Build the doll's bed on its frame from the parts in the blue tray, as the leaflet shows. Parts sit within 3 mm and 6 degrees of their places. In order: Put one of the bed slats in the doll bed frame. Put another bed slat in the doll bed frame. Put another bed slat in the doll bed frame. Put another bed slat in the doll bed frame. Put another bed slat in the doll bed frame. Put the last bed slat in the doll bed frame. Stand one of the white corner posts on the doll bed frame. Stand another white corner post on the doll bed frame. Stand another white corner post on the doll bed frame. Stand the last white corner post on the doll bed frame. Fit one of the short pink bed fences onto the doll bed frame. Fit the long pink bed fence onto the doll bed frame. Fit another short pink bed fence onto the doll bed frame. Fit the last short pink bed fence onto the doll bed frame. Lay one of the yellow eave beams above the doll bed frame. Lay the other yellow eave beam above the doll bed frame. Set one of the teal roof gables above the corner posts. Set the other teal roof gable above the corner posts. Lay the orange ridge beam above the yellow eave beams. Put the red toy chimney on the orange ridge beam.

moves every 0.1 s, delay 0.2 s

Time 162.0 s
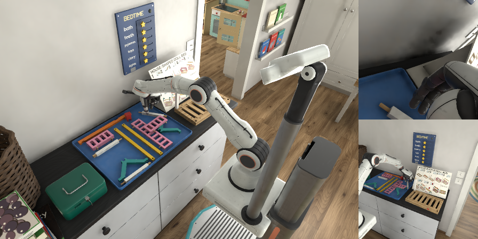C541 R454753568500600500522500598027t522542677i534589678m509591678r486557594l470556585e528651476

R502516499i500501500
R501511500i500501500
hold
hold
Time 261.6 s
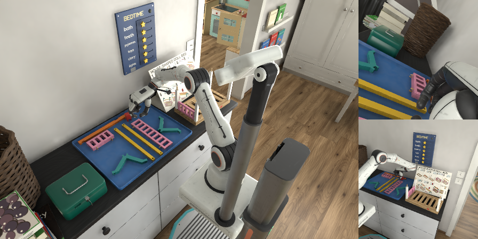C541 R444744535482596479423473442004t525549655i525586657m509561605r486557594l469555584e523647490

R514523501510492493500
R506519499505496496500
R502514498
hold
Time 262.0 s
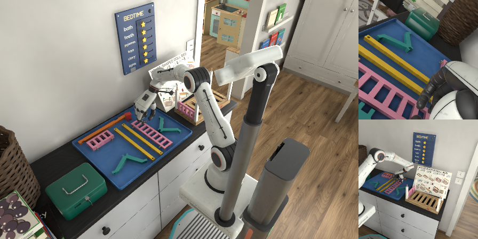C541 R455754537499600498432498427004t525549655i525586657m509561605r486557594l469555584e522644487

hold
hold
hold
R501505500
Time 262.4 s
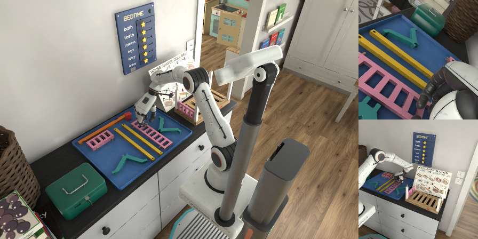C541 R456758537500600499432500426004t525549655i525586657m509561605r486557594l469555584e521645488

R501511500501500501500
R500514500
R500514499
R501512499
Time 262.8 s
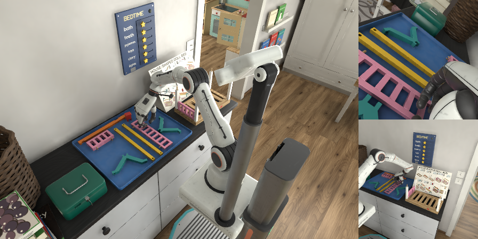C541 R455760537500600500432500426004t525549655i525586657m509561605r486557594l469555584e521646488

R501509499
R501505500
hold
hold
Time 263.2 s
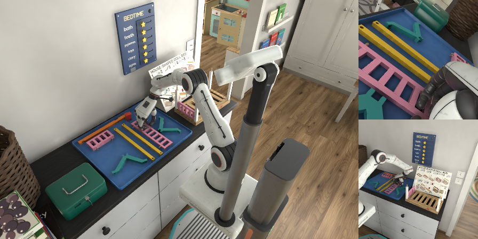C541 R455766537500600500433500426004t525549655i525586657m509561605r486557594l469555584e520648490

hold
Rt499505500i500496501
hold
Rt500504500i500496501
R501501499t500500499i500498499r500500499
Rt501505497i501494497m500500497r500500497l501501498
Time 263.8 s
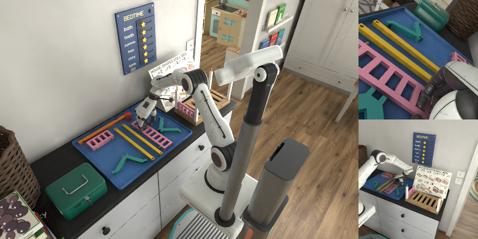C541 R455766537500600500432500426000t524552655i526583657m509561605r486557594l469555584e520648490

Rt502509495i502491495m500500495r500500496l501501496
Rt502511495i502490495r500500496
Ri502490496m500500495r500500496l501501496
Rm500500496r500500496l501501497
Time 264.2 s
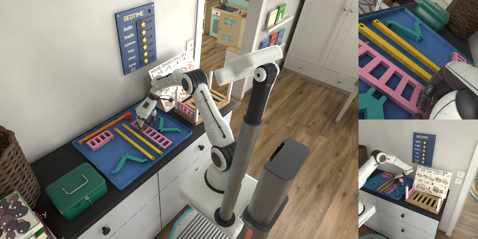C541 R455767537500600500432500426000t525553654i526581655m509561601r486557591l470556581e520649490

Rm500500496r499500496l501501497
Rt501511495m500500496r499501496l500501497
R501495499m500500496r500501496l500501497
R501488499m500500496r500501496l500501497
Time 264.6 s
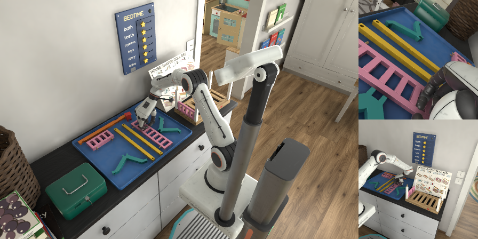C541 R455766537500600500432500426000t525553654i526581656m509562596r486557586l470557577e520649490

R500481500
R500478500i501490495m500501497r499501497l500501498
R501479499
R501484499m500502498r500502498
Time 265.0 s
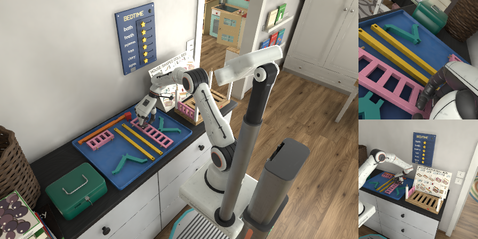C541 R455761537500600501432500426000t524553654i526581656m509562591r486558581l469559574e521647489

R501489500
hold
R500498499
R500499499
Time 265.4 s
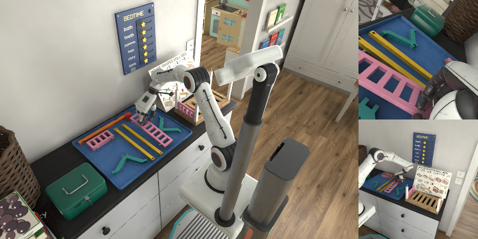C541 R456755537500600501433500426000t524553654i526581656m509564589r486560580l469559573e522644487

hold
R502493501499503501500
R505483504498507503500
R508476507497512505500
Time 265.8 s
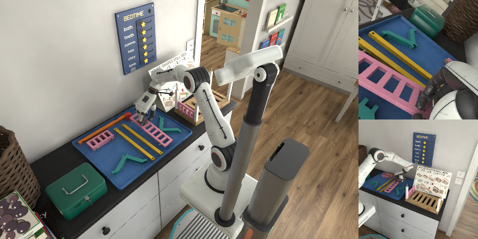C541 R455755537499600500432500427000t524553654i526581656m509564589r486560579l469559573e522644487

R511477509497515507500
R514479510497517507500
R515481511496518507500
R514482511497517507500
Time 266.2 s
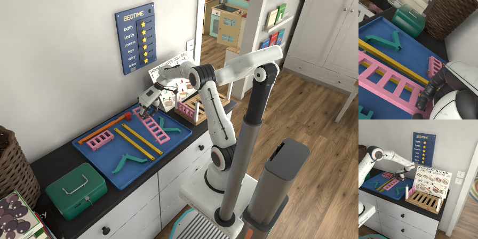C541 R458746541491600498420491441000t524553654i526581656m509564589r486560579l469559573e528639485

R515482511497517507500
R515481511497518508500
R516480513497520508500
R517478514497522509500
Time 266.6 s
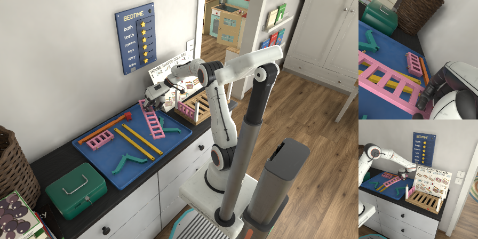C541 R464738546480598497409480465000t524553654i526581656m509564589r486560579l469559573e536633481

R518475516497525510500
R518474518496527510500
R516474519496527511500
R514476520496527511500
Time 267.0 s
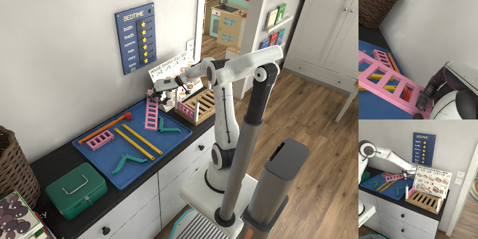C541 R470729553465594502406465500000t524553654i526581656m509564589r486560579l469559573e545626474

R513477521496527511500
R513477521495528511500
R513479521495527511500
R512480521494526511500
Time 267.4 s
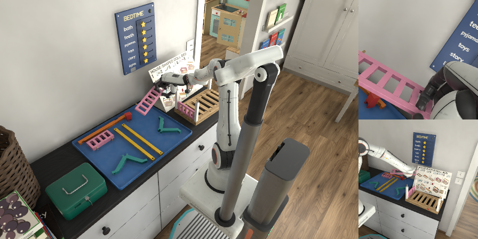C541 R476718563453587512422452540000t524553654i526581656m509564589r486560579l469559573e550621464

R512482521493526511500
R513484520492526512500
R514486519491526512500
R514489518490525512500
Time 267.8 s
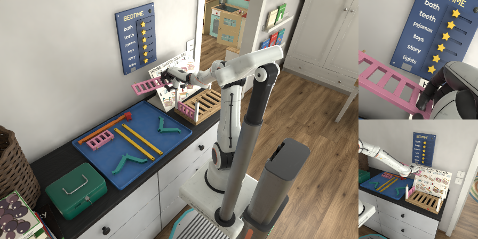C541 R481710574445580524453448571000t524553654i526581656m509564589r486560579l469559573e551618456

R514491517489524513500
R515494515488523514500
R516496513487523514500
R516498512487522514500
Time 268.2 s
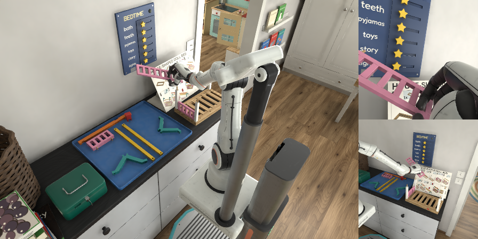C541 R487705582440574531494457590000t524553654i526581656m509564589r486560579l469559573e551617452

R516500510486521514500
R516502508485520515500
R516504507485520516500
R515505505485519516500
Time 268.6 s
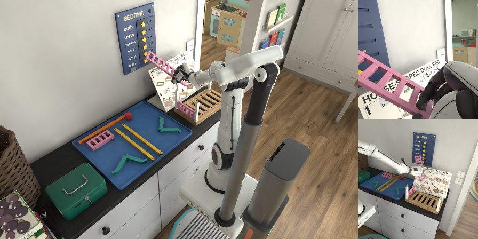C541 R495706587436567536531480593000t524553654i526581656m509564589r486560579l469559573e551616450

R516506504484518517500
R516506503485516516500
R515506502487514514500
R513506501488512513500
